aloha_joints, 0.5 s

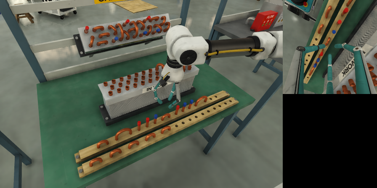R joints 51 52 -77 122 60 -87 69, 454 -200 94, 0 0 -100, 100 -2 0, 38, tips 0 -25 200, 22 13 199, -22 13 200. Torso joints 443. Base. Camera 85 134 620, 62 -34 -70, -46 -89 2
[0.895, 0.911, -1.342, 2.122, 1.054, -1.513, 1.202, 0.22, 0.000, -0.025, 0.200, 0.022, 0.013, 0.199, -0.022, 0.013, 0.200, 0.443, 0.000, 0.000, 0.000]

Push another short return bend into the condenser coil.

[0.822, 0.877, -1.382, 2.033, 0.964, -1.426, 1.161, 0.22, 0.000, -0.025, 0.200, 0.022, 0.013, 0.199, -0.023, 0.013, 0.199, 0.443, 0.000, 0.000, 0.000]
